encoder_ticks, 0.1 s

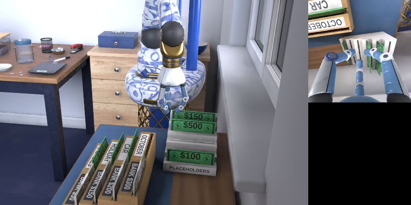R joints -19 22 5 114 -2 45 -125, 435 172 183, 0 1 -100, -87 49 1, 25, tips 0 -20 146, 18 11 147, -18 10 147. Torso joints 528. Base. Camera 1454 405 650, -88 -25 -39, -28 96 1
1826,2294,2111,3340,2029,2557,627,25,0,-20,146,18,11,147,-18,10,147,528,0,0,2048

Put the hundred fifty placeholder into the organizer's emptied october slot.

1814,2272,2143,3363,2018,2564,577,26,0,-21,147,18,11,147,-17,10,146,528,0,0,2048
